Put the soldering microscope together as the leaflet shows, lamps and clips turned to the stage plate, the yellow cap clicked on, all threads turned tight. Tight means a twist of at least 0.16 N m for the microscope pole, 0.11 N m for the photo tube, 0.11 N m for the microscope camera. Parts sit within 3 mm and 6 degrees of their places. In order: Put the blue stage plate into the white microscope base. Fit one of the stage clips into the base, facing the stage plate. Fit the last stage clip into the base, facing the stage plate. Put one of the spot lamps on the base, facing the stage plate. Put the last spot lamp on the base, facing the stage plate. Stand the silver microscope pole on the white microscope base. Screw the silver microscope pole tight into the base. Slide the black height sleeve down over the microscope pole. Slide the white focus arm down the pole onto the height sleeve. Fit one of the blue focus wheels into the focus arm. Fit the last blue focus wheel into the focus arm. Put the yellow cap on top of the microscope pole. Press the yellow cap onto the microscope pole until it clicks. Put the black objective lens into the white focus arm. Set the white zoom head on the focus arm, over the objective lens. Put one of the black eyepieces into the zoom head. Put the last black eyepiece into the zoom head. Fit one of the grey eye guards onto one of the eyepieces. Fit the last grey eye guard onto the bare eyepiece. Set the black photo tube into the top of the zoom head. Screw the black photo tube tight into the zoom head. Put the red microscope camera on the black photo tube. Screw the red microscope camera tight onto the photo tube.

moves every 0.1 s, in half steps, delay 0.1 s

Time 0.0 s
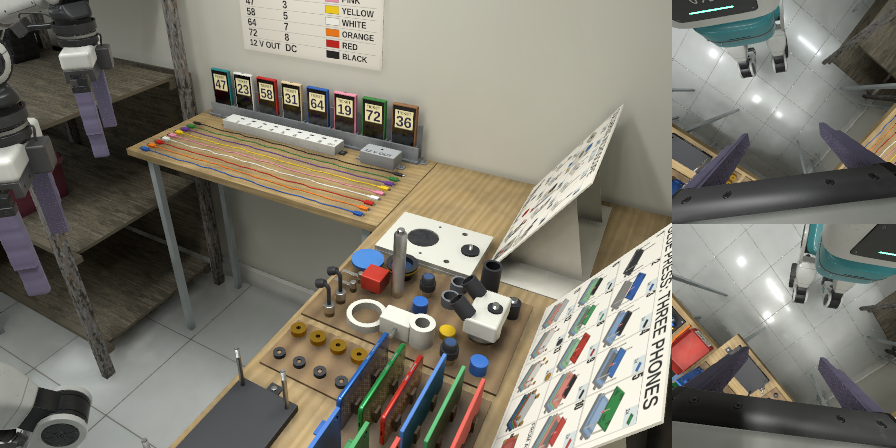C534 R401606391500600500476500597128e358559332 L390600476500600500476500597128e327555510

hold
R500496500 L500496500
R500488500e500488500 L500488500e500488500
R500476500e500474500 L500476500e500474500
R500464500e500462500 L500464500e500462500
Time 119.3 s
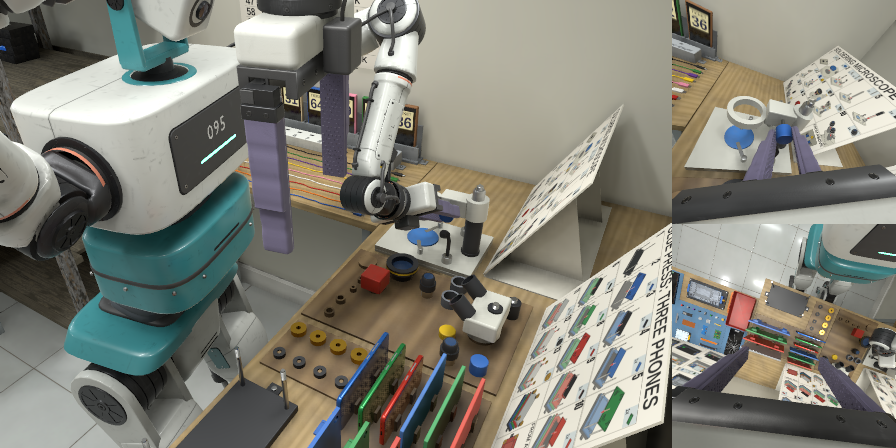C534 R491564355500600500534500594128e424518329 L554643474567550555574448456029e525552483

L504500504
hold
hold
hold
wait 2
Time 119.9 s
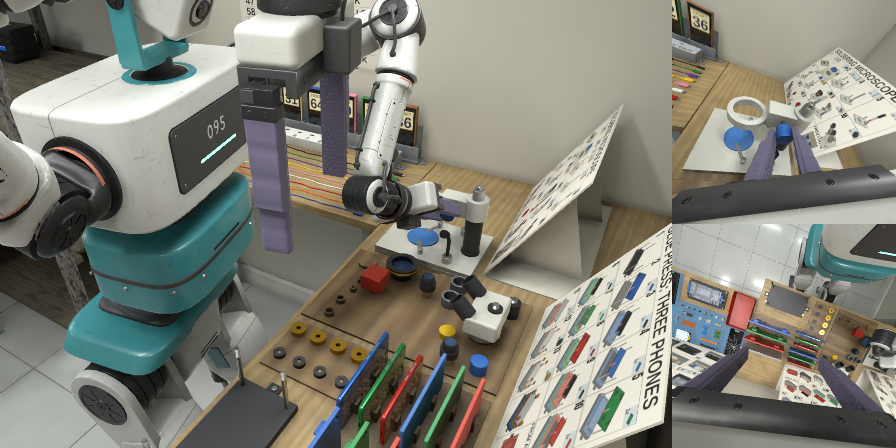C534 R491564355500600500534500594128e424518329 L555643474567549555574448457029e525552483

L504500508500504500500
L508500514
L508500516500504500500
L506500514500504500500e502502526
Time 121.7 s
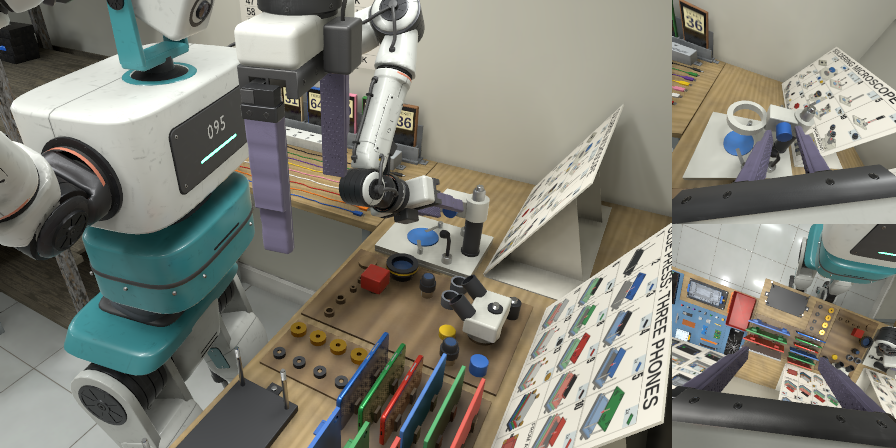C534 R491564355500600500534500594128e424518329 L553640474569550552572447456042e525551487

L461472410450484485500
L479482382432476481500e498498478
L498496370420470483500e502508482
L512508366414466485500e508522490
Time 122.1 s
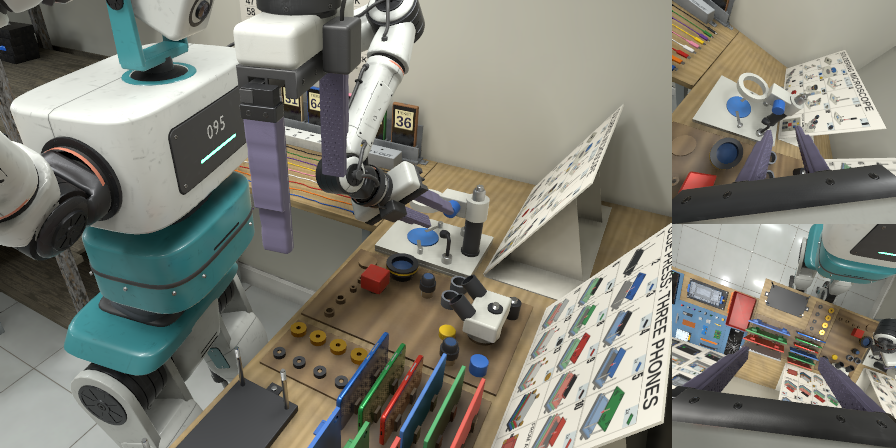C534 R491564355500600500534500594128e424518329 L546635453570561538568427492042e524550483

L522516368412462491500e512536496
L526524372412460495500e514546498
L531534374412458501500e514554498
L533544376414456507500e514566496
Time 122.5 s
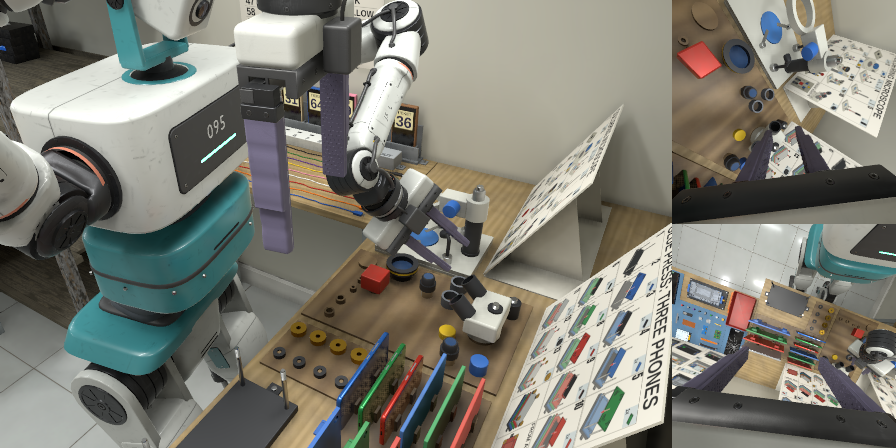C534 R491564355500600500534500594128e424518329 L550639425566574514556440557042e527560481

L531556386422456511500e512574494
L527568402430460513500e508576492
L519574432444470513500
L512572462460478510500
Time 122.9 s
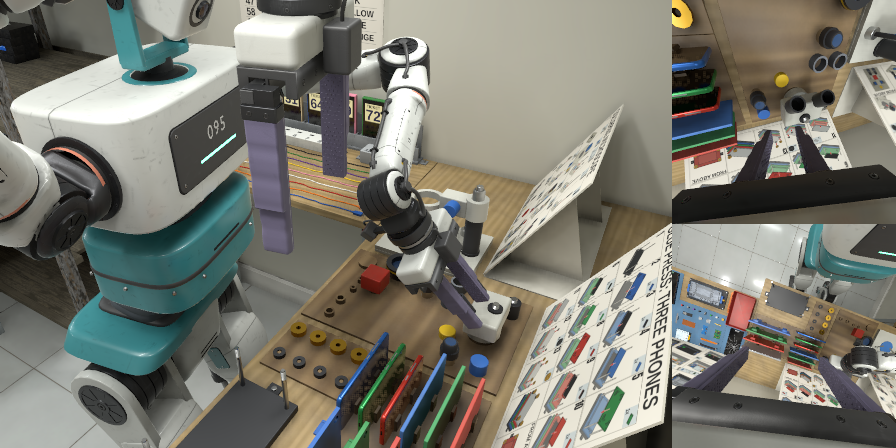C534 R491564355500600500534500594128e424518329 L556651402558581491534486593042e528575479

L506558486478488506500
L502538498
L502520502
hold
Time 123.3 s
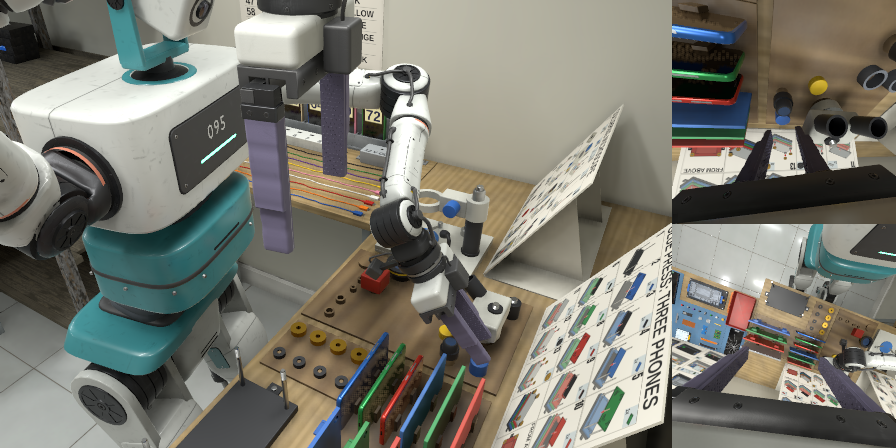C534 R491564355500600500534500594128e424518329 L556662399556582484527500596042e528583480

hold
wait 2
L500500500500500500495
hold
hold
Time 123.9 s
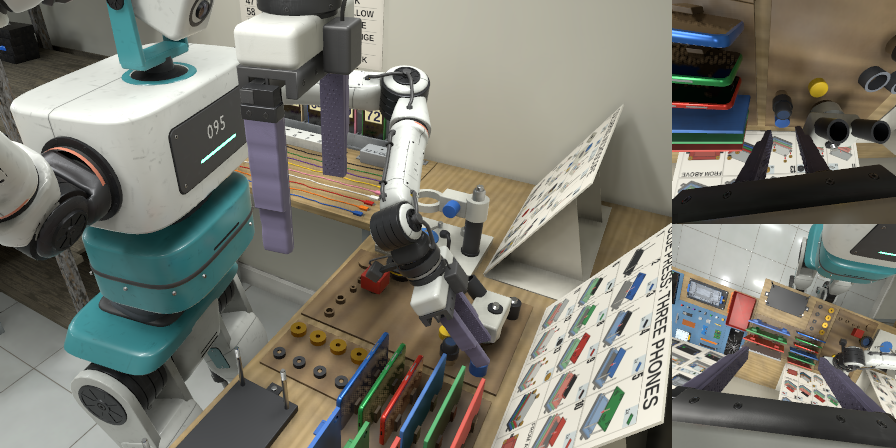C534 R491564355500600500534500594128e424518329 L557662399556582484527500596042e529583480

hold
L498504500
L498514500500502498500
L498526500
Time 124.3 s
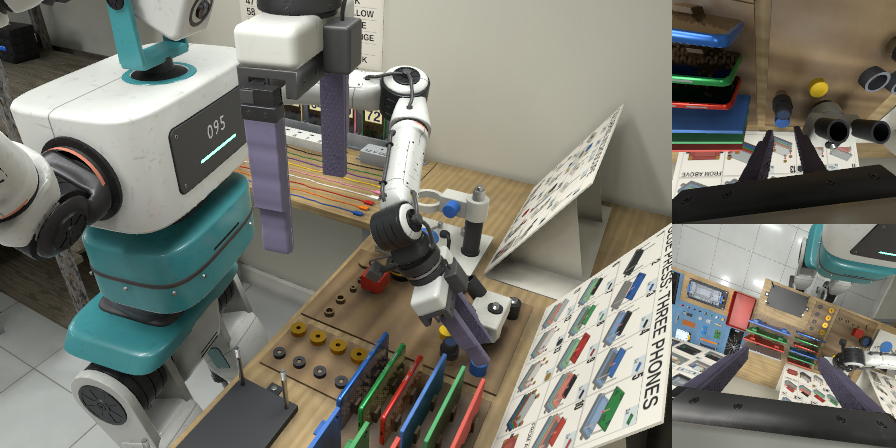C534 R491564355500600500534500594128e424518329 L557663399556581484527500596037e528583480

L498536500500500500500e498514494
L500534500
L500528500
L498518500
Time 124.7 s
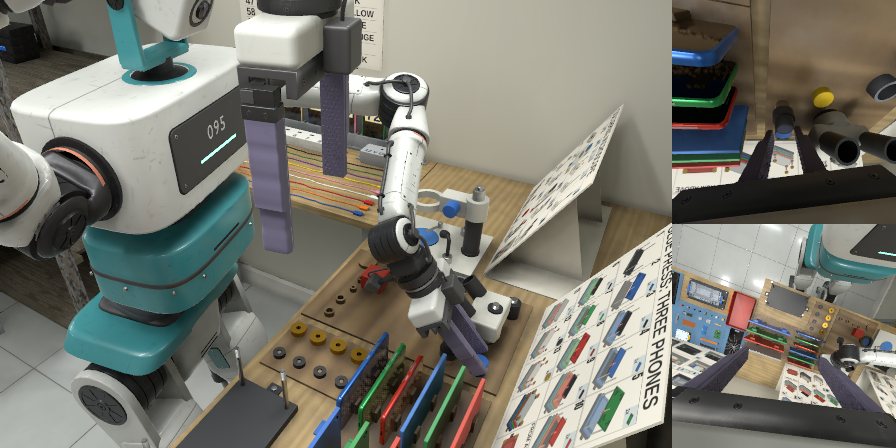C534 R491564355500600500534500594128e424518329 L556670399556581484528500596037e528587479

hold
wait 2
L500500500500500500480
hold
hold
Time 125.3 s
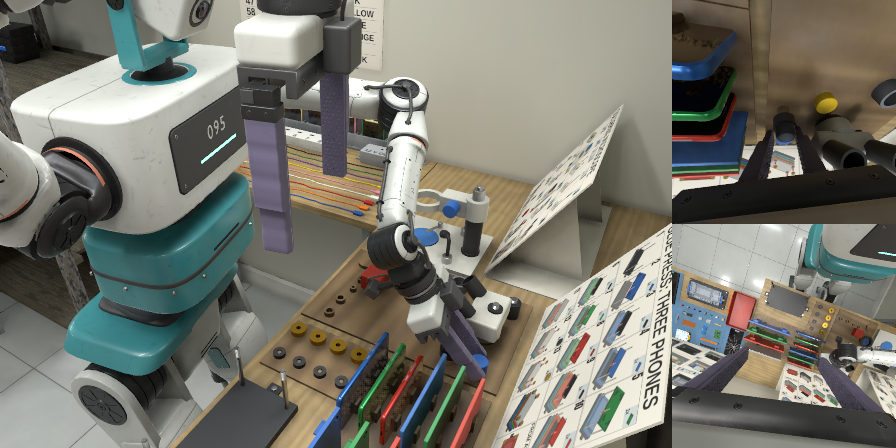C534 R491564355500600500534500594128e424518329 L556671399556581484528500596037e528587479

hold
hold
hold
L500490500
L500472500498500502500
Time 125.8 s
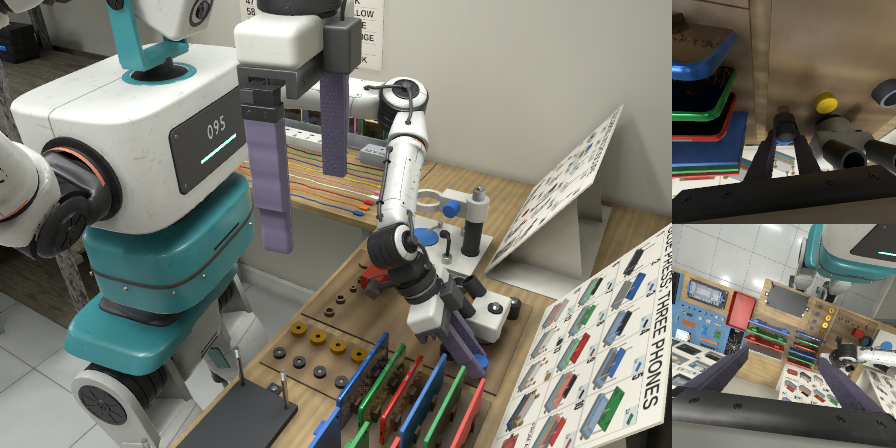C534 R491564355500600500534500594128e424518329 L556671399556581484528500596029e528587479

L502448500492498504500
L504426502486496506500e506464536
L510406508478494508500e507454556
Re500504500 L520392514472494512500e503450578
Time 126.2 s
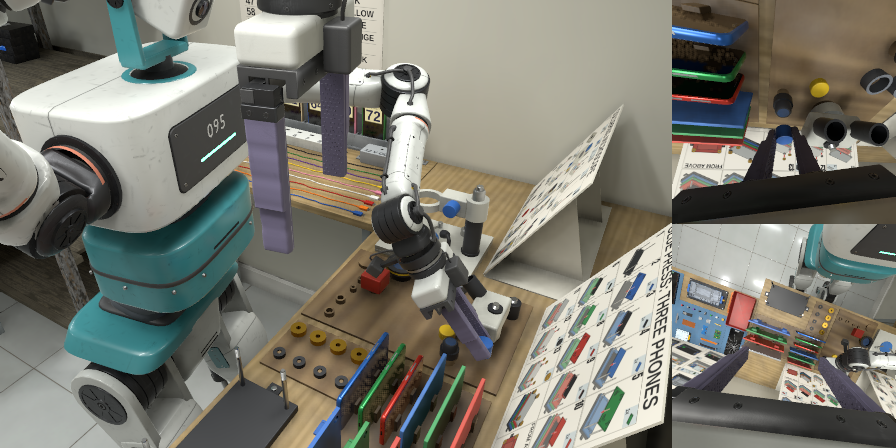C534 R491564355500600500534500594128e424517329 L557655400553581477525511596029e529580487

L530390526468494516500e497462594
Re500500502 L540392540466492518500e487468606
L551410557466492518500
L557428571466492522500
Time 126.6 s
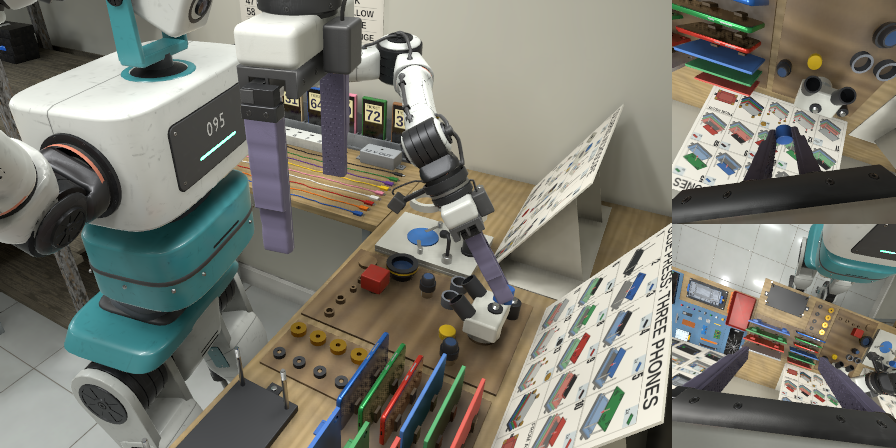C534 R491565355500600500534500594128e424518329 L565633408544580460516537592029e527573510

L561444585464492524500
L557466597464492526500
L551484603466492528500
L545496607466492528500e453524575
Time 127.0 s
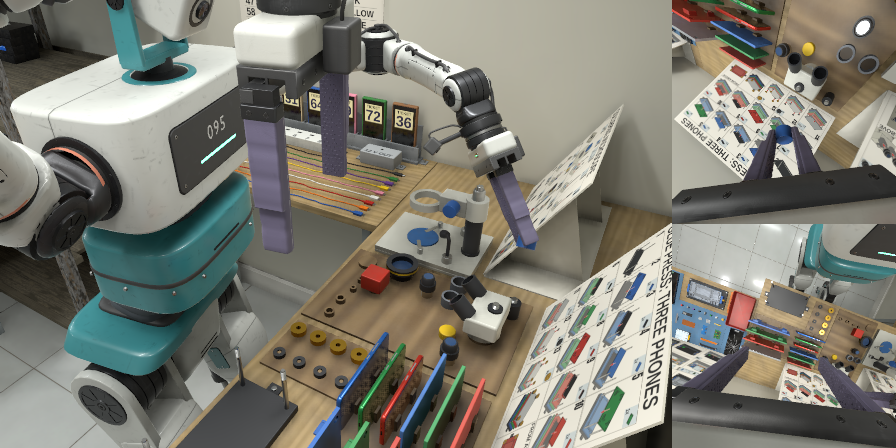C534 R491564355500600500534500594128e424518329 L578624429532575442501561579029e517577532

L537508610466492530500e457522561
L529514614468494532500
L519520614470496534500
L509526614472496534500
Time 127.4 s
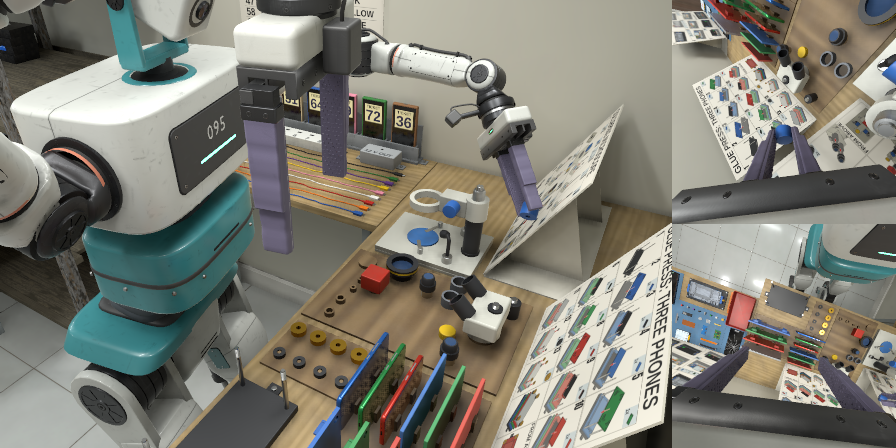C534 R491564355500600500534500594128e424518329 L585627454518565426480576562029e509583543

L499532612474498534500
L491534612474500534500
L481536612476500534500
L473536610480500532500
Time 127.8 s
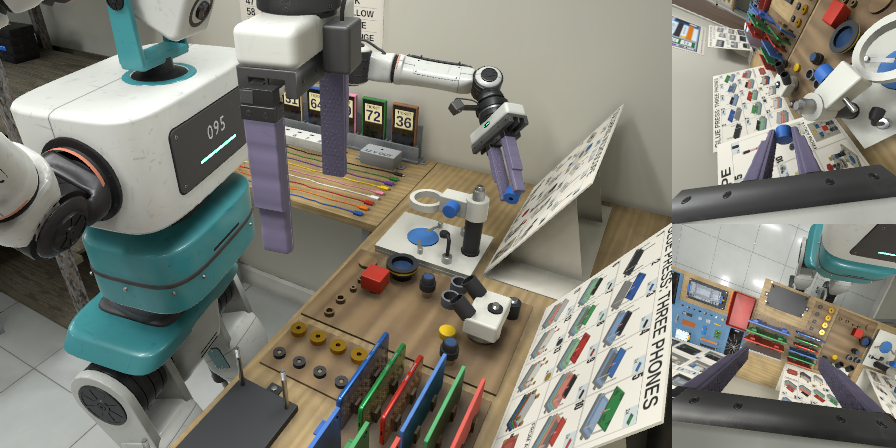C534 R491564355500600500534500594128e424518329 L583634479504552415460579546029e507589545

L463536600484500530500e506538486
L457536585486502526500e504540482
L453532561490502522500e500530492
L454522531494502516500
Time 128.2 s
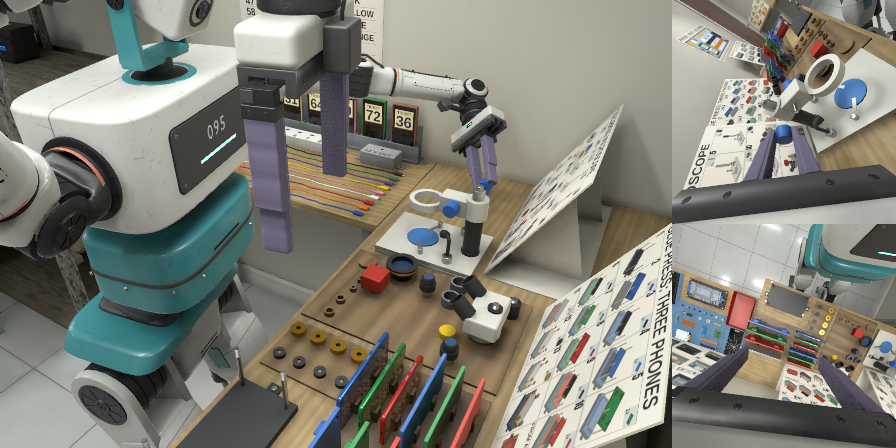C534 R492564355500600500534500594128e424518329 L575641498495542409445575538029e507596542

L462514504496502510500
L474506486
L486502482500502502500e484506512
hold
